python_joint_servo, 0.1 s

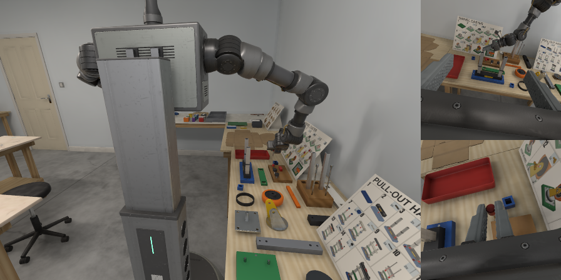R joints 46 67 -120 86 39 -19 -91, 479 -536 903, 82 0 -57, 0 -100 0, 14. L joints 82 47 -119 111 12 25 -113, 468 72 1188, 0 -99 -15, -100 0 0, 110. Torso joints 934. Base. Camera -665 -292 1353, 94 13 -33, 13 -99 -2
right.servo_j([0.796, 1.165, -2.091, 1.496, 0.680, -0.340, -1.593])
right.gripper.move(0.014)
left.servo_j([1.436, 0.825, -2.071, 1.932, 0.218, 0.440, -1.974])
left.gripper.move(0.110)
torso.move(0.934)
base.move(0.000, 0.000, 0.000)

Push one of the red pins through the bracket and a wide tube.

right.servo_j([0.837, 1.220, -2.080, 1.577, 0.644, -0.344, -1.623])
right.gripper.move(0.000)
left.servo_j([1.436, 0.825, -2.070, 1.930, 0.217, 0.440, -1.973])
